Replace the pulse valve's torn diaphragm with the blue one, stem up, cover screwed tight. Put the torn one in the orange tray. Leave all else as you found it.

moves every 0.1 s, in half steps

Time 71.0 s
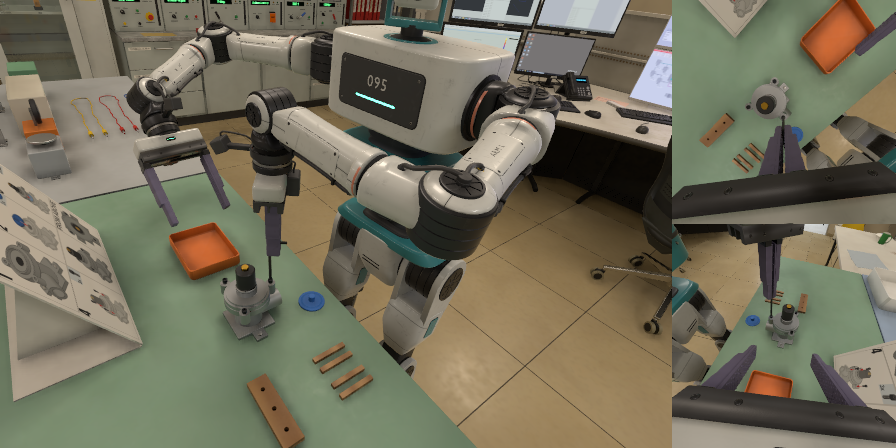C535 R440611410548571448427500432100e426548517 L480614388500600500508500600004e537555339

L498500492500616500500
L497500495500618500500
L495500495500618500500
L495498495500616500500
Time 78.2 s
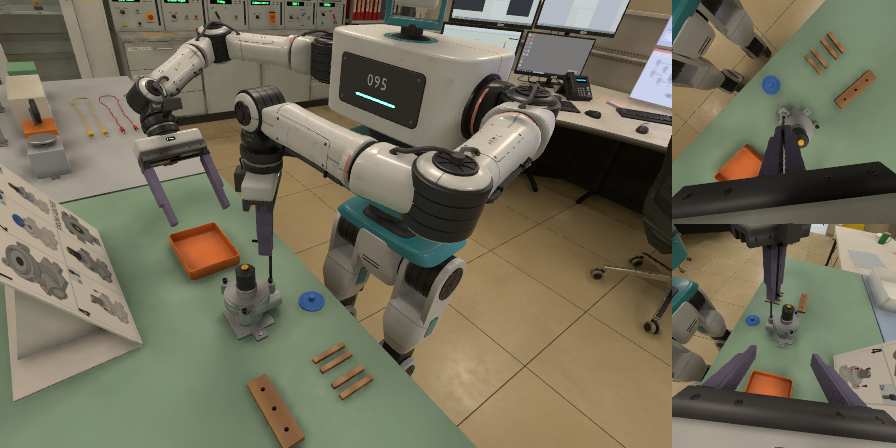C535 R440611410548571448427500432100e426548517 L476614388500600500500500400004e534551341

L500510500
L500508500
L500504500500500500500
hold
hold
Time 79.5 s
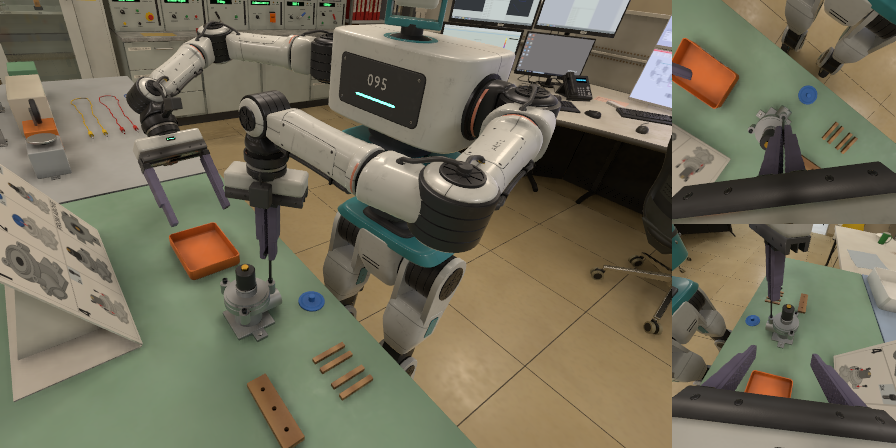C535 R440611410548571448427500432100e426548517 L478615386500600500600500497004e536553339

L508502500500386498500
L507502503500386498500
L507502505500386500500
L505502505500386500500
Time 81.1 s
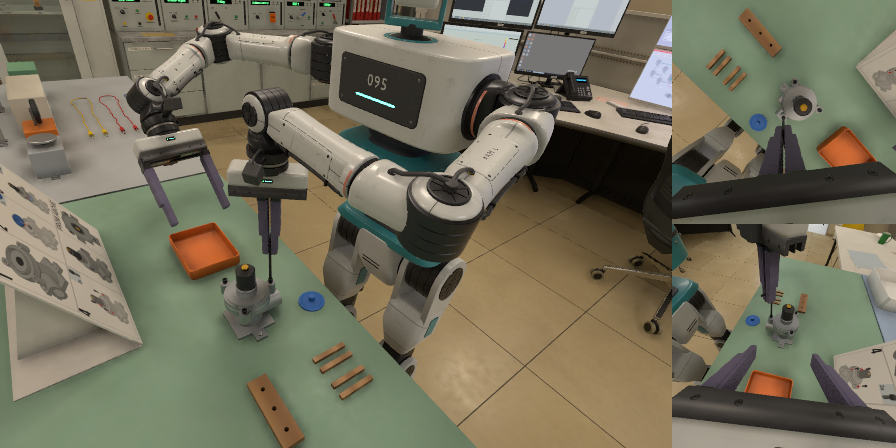C535 R440611410548571448427500432100e426548517 L478614390500600500400500496004e534558342

L500502500
L500502500502500500500
L500500500
L500494500
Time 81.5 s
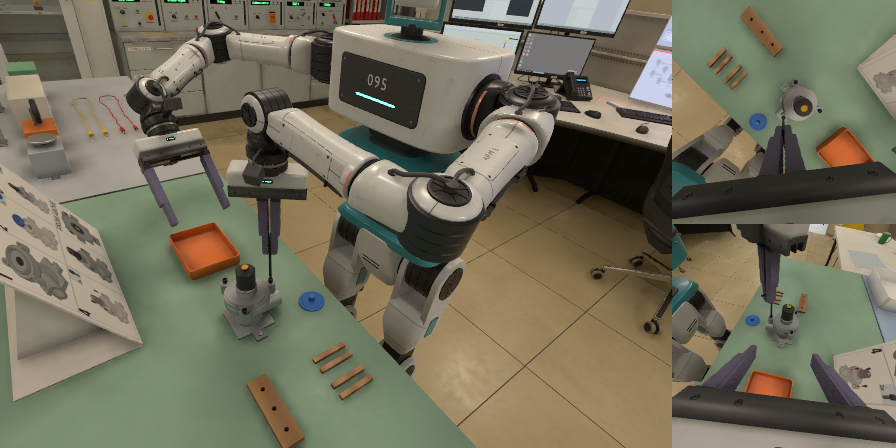C535 R440611410548571448427500432100e426548517 L478614390500600500400500495004e534558342

L500486500500510500500
L504480499500546500500
L506478499500586500500
L509478494500604500500
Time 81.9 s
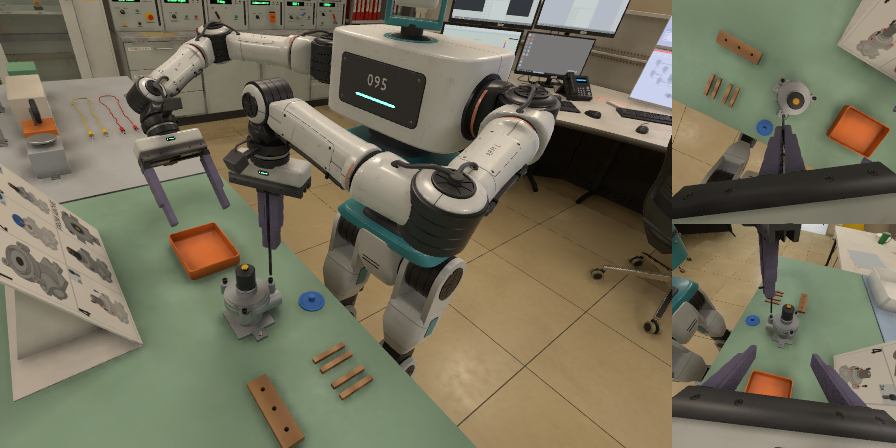C535 R440611410548571448427500432100e426548517 L479610389500600500408500539004e535556341

L512480487500608500500
L514480479500608500500
L514480472500608500500e524466480
L511480465500606500500e526460480
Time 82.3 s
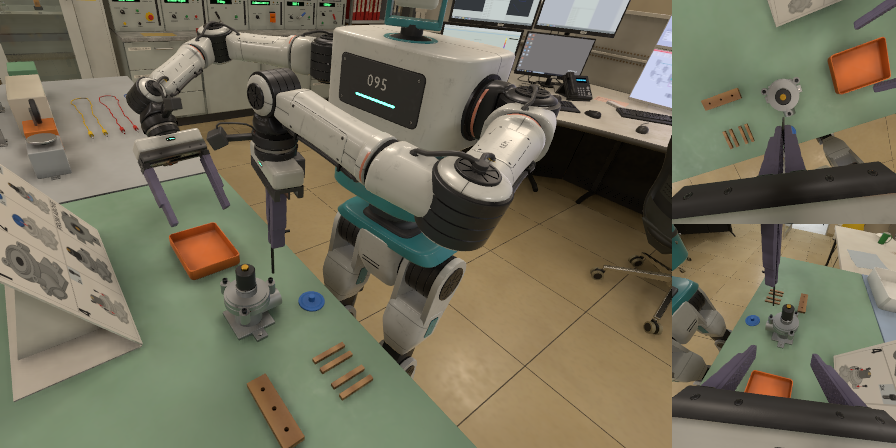C535 R440611410548571448427500432100e426548517 L482606384500600500466500594004e538551338

L505480458500606500500
L498484455500608500500
L492490453500608500500
L484494454500608500500
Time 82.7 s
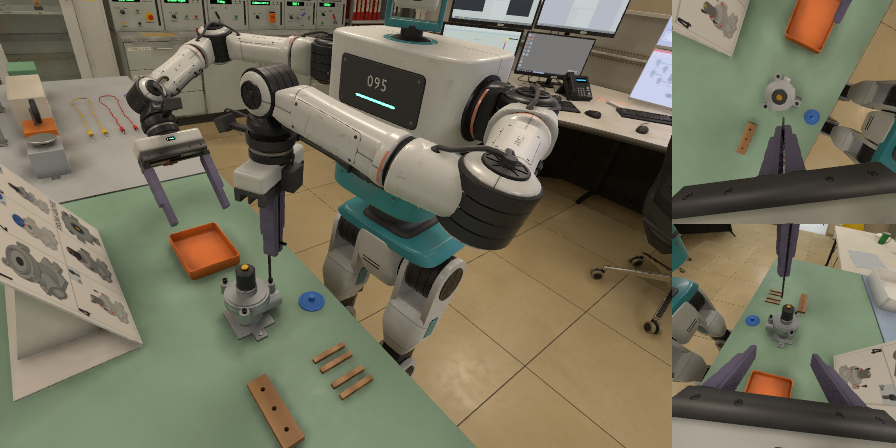C535 R440611410548571448427500432100e426548517 L481603374500600500545500589004e543547335

L474498459500608500500
L468500466500608500500
L465502473498608502500
L465502481498608502500
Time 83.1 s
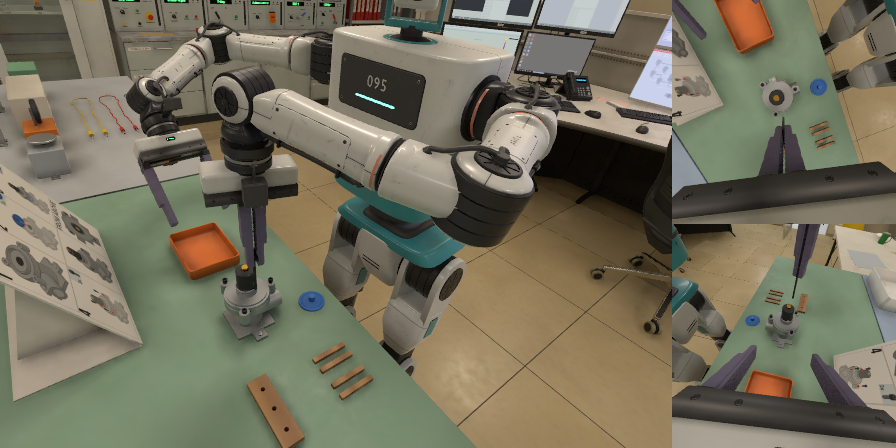C535 R440611410548571448427500432100e426548517 L474603367500600500596500528004e542547336

L466502487500608500500
L472504494500608500500
L477506499500608502500
L486508501498608502500
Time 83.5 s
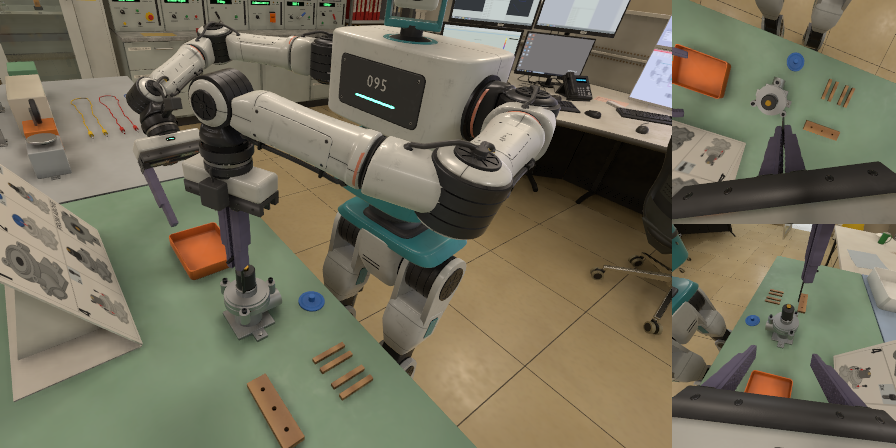C535 R440611410548571448427500432100e426548517 L468604366500600501585500448004e537547338

L493508504498608502500
L495508505500608500500
L495508507500600500500
L499506504500562500500
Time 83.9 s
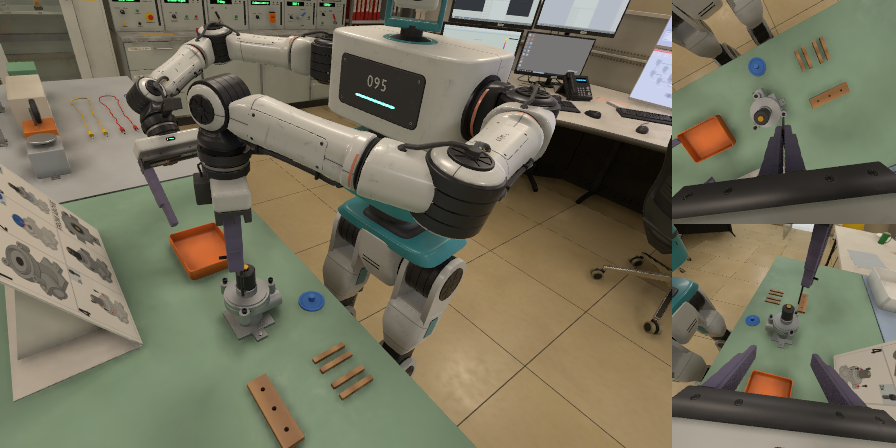C535 R440611410548571448427500432100e426548517 L467606367500600500527500404004e536548339

L500502502500522500500
hold
hold
L500510498500484500500
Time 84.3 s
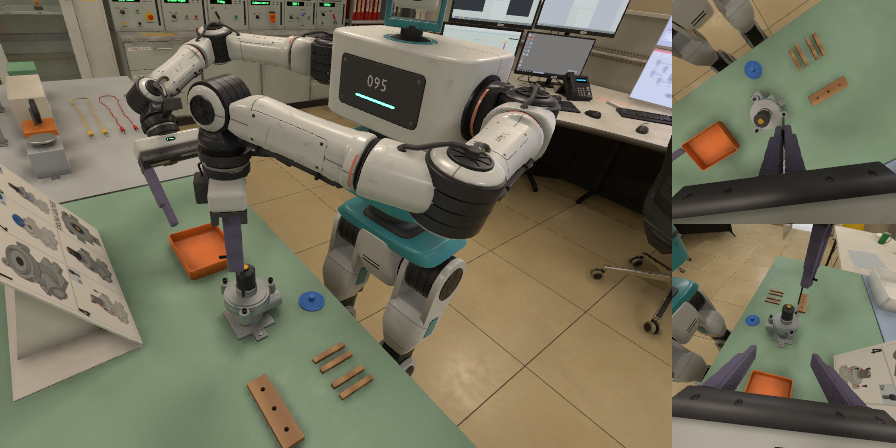C535 R440611410548571448427500432100e426549517 L467606367500600500524500403004e536548339

L502522498500466500500
L501532496500456500500
L501534496500452500500
L502526498500464500500
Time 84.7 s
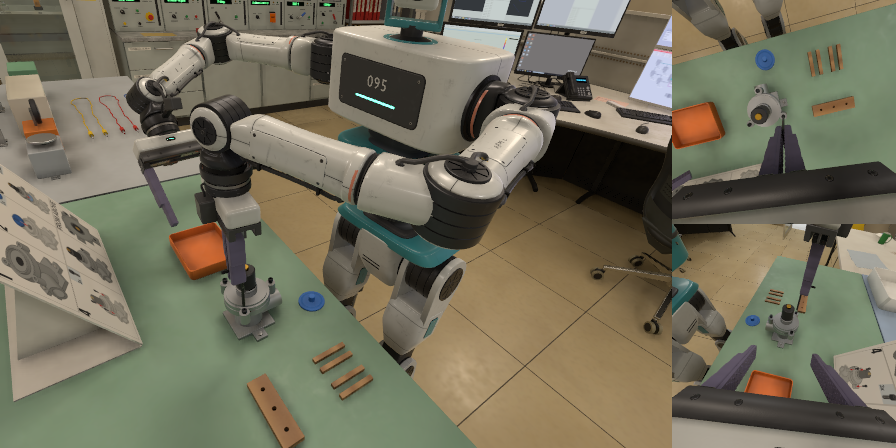C535 R440611410548571448427500432100e426549517 L467613367500600500554500416004e537551339

L502518500500480500500
L500514500
L498512500500498500500
L500508500
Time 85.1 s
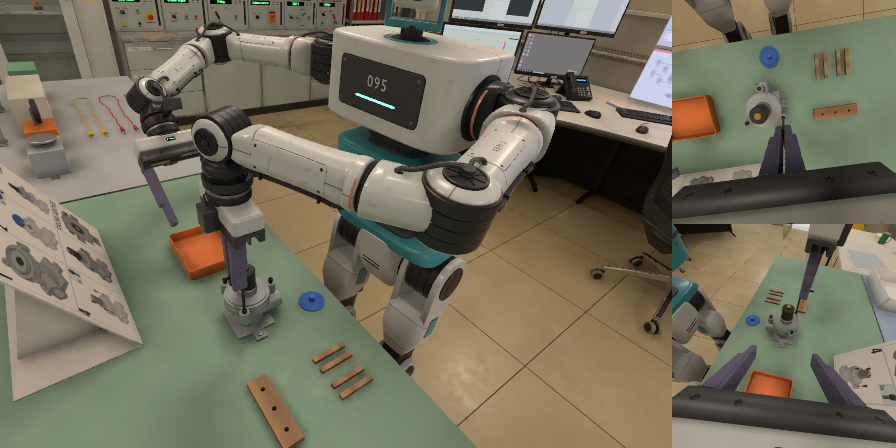C535 R440611410548571448427500432100e426548517 L467615367500600500559500419004e537553339

hold
L500502500
hold
L500502500500492500500
L503502497500454500500
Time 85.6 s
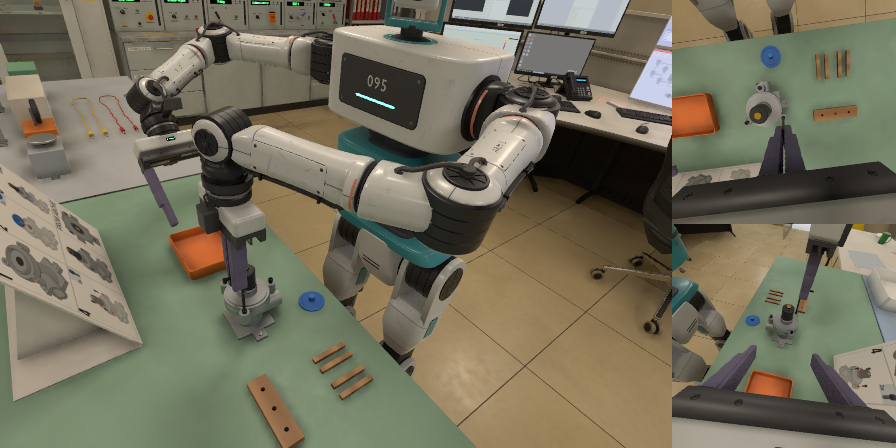C535 R440611410548571448427500432100e426549517 L467615366500600500565500424004e537553339

L505502497500414500500
L507502496500394500500
L508502498500390500500
L508502498500392498500
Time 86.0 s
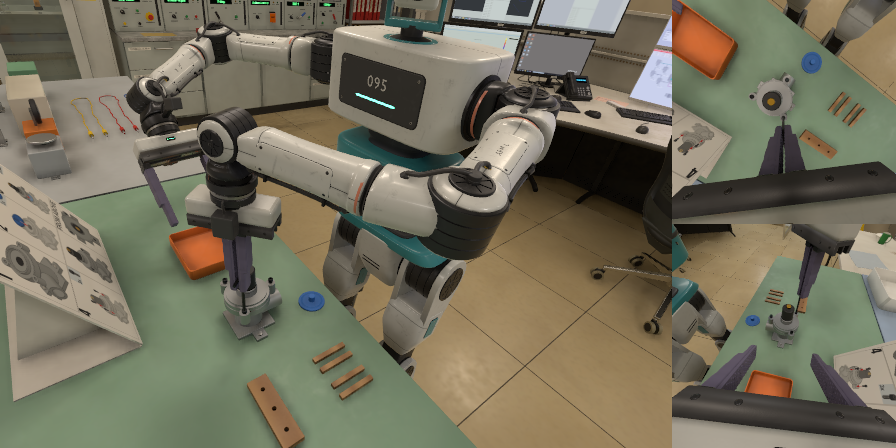C535 R440611410548571448427500432100e426549517 L469615366500600500600500492004e538554338

L508502500502392498500
L506502501500390500500
L507502503500390500500
L507502505500392500500
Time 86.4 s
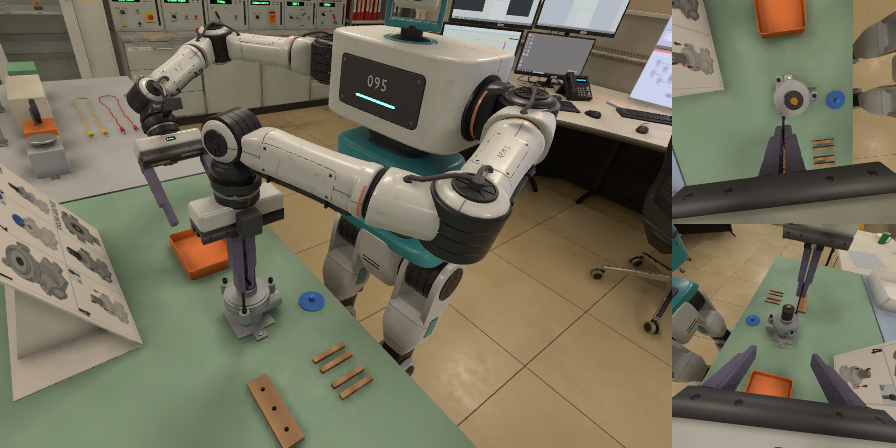C535 R440611410548571448427500432100e426549517 L470615366500600500573500569004e539555338

L505502505500392500500
L503502505500390498500
L501502506500390498500
L502502508500392500500
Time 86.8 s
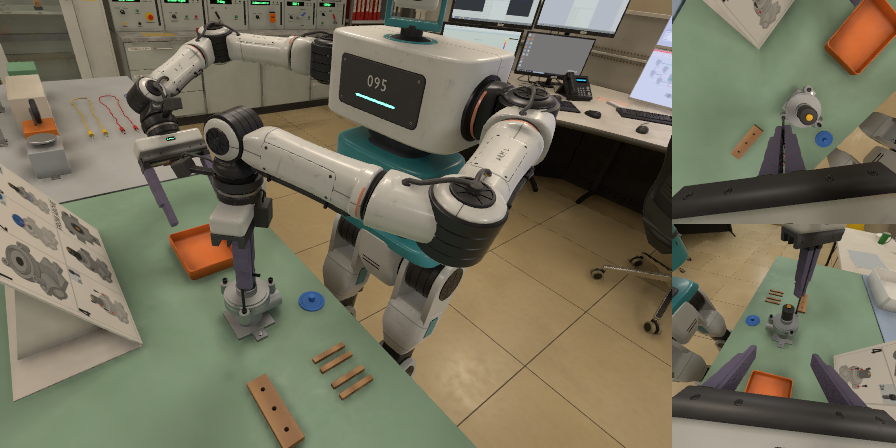C535 R440611410548571448427500432100e426549517 L471615368500600500498500600004e539556338

L499502506500392500500
L497502507500392500500
L497502505500390500500
L495502505500390500500
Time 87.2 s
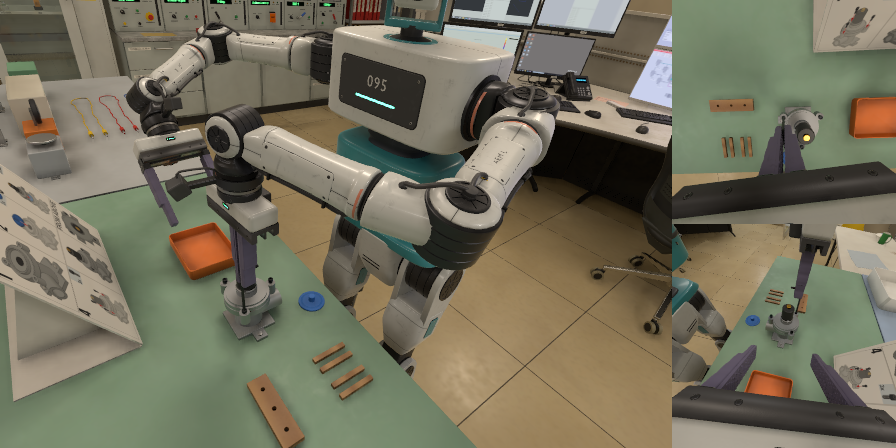C535 R440611410548571448427500432100e426549517 L470615369500600500424500565004e538558339

L495502503502392500500
L494502501502392500500
L494502501500392498500
L494502499500390498500
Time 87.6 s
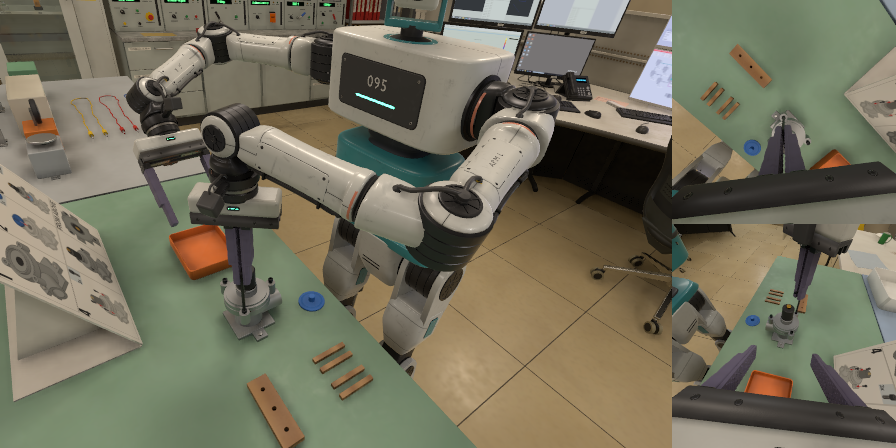C535 R440611410548571448427500432100e426549517 L469615370500600500401500489004e537560340

L493502497500390500500
L493502497500392500500
L495502495500400498500
L497496497500436500500
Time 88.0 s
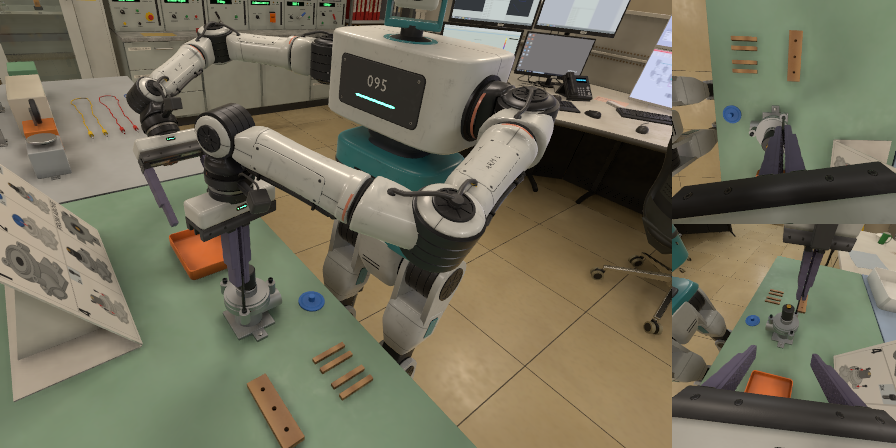C535 R440611410548571448427500432100e426549517 L467615369500600500436500423004e536562341

L500492498500486500500
L502490502500546500500
L505494505500594500500
L507500505500614500500
